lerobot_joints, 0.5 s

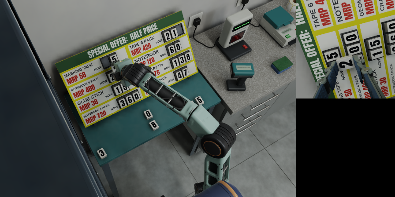R joints 17 19 51 77 -34 52 118, 658 195 247, 66 12 -74, -73 -14 -67, 41. Torso joints 178. Base. Camera -84 331 1334, 45 -17 -87, -33 -94 2
{"j1.pos": 17.3, "j2.pos": 19.4, "j3.pos": 51.3, "j4.pos": 76.7, "j5.pos": -33.6, "j6.pos": 52.1, "j7.pos": 117.9, "grip.pos": 29, "t1.pos": 177.8, "forward.pos": 0.0, "left.pos": 0.0, "turn_left.pos": 0.0}

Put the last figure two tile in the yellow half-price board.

{"j1.pos": 11.5, "j2.pos": 21.5, "j3.pos": 47.1, "j4.pos": 76.4, "j5.pos": -41.5, "j6.pos": 44.2, "j7.pos": 124.8, "grip.pos": 23, "t1.pos": 177.8, "forward.pos": 0.0, "left.pos": -0.2, "turn_left.pos": 0.0}
